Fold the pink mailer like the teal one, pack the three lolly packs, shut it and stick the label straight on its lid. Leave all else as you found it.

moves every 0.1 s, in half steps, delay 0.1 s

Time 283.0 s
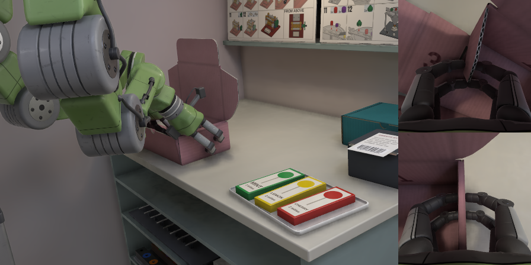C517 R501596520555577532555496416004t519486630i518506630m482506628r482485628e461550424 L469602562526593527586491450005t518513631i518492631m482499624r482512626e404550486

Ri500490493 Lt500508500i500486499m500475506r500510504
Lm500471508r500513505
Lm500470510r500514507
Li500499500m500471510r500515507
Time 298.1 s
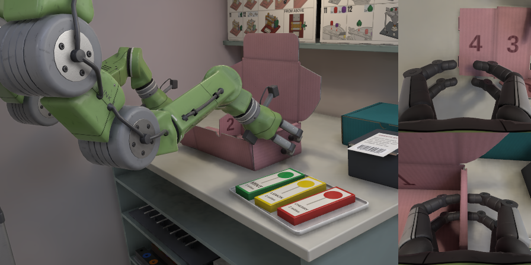C517 R545595501560571537558493419006t518488628i518509626m482507626r482485627e466552414 L467598560537590522556497417026t518521631i518479630m482479630r482521631e403549483

Re493506493 L471504446499500497500e466504447
Re491504492 L511506449498500496500e474514470
Re491504492 L542504481e496516509
L560502515
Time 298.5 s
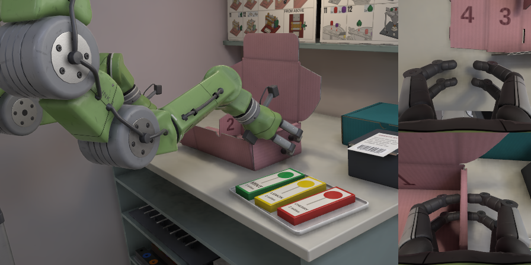C517 R545595501560571536558493419006t518488628i518509627m482507626r482485627e466551414 L467599551538590521556496417026t518521631i518479630m482479630r482521631e398551477

L568502532499500502500
L567502534498500506500
L565500525492500512500
L566498514486500517500
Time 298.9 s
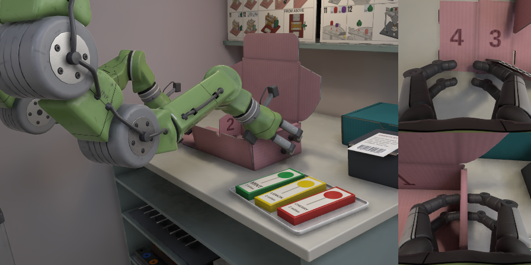C517 R545595501560571536558493419006t518488628i518509627m482507626r482485627e466551414 L480599557535591520556496417026t518521631i518479630m482479630r482521631e408552490

L566498499484502520500
L563500483482502522500
L552500463485500519500
L541500451488500514500
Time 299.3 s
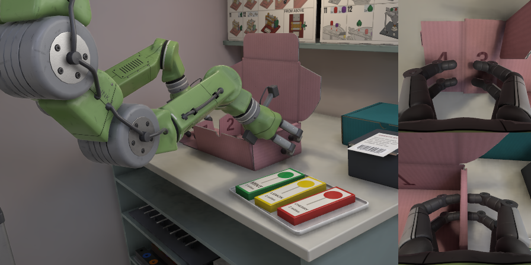C517 R545595501560571536558493419006t518488628i518509626m482507626r482485627e466551414 L495599553520598507556495417026t518521631i518479630m482479630r482521631e423549501

L530500443493500507500
L519502440494500501500
L499502448497500498500
L483496464501500496500
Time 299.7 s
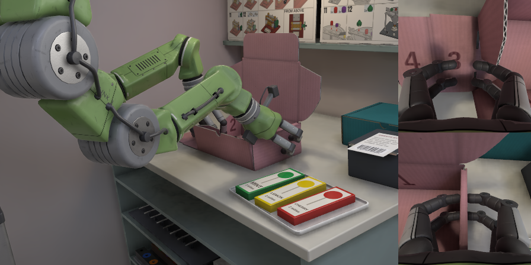C517 R545595501560571536558493419006t518488628i518509626m482507626r482485627e466551414 L499599541517599503556493418026t518521631i518479630m482479630r482521631e423549499

L486476500502500497500
L495452528r500501500
L506436531504500498500
L515436517508500498500
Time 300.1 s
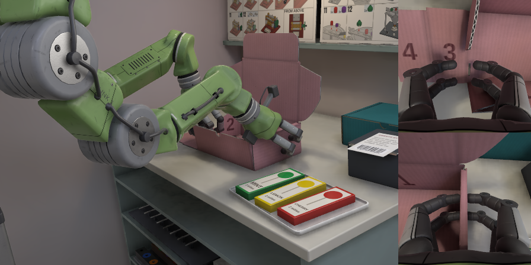C517 R545595501560571536558493419006t518488628i518509626m482507626r482485627e466551414 L498590543519598506556494418026t518521631i518479630m482479630r482521631e423547499

L529450510512500496500
L542468507517500492500
L530486506
L511496502504500498500
